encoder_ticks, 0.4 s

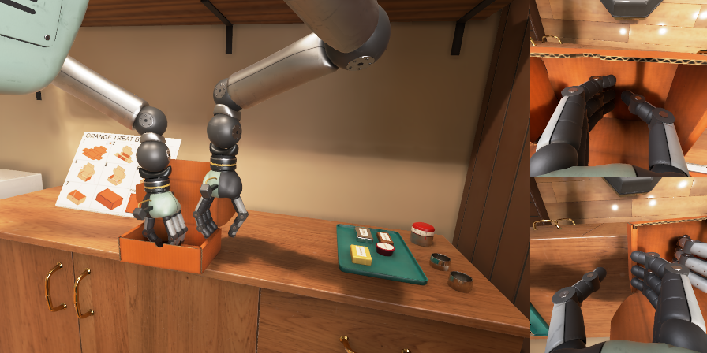R joints 81 32 -104 101 -72 -11 68, 475 -142 90, 0 1 -100, -1 100 1, 36, tips 0 -27 145, 23 26 146, 0 26 146, -23 26 146. L joints 79 11 -116 85 -55 -7 71, 475 6 21, 0 -11 -99, 5 99 -11, 7, tips 0 13 144, 23 -13 147, 0 -12 147, -23 -12 147. Torso joints 833. Base. Camera -112 -347 354, 96 17 -21, 19 -98 6
2964,2410,859,3194,1233,1917,2819,36,0,-27,145,23,26,146,0,26,146,-23,26,146,2944,2178,732,3017,1420,1971,2851,7,0,13,144,23,-13,147,0,-12,147,-23,-12,147,833,0,0,2048

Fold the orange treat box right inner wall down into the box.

2946,2395,850,3163,1250,1905,2796,37,0,-27,144,23,26,146,0,27,146,-23,26,146,2929,2177,725,2998,1439,1973,2833,19,0,25,149,23,-12,147,0,-12,147,-23,-12,147,832,0,0,2048
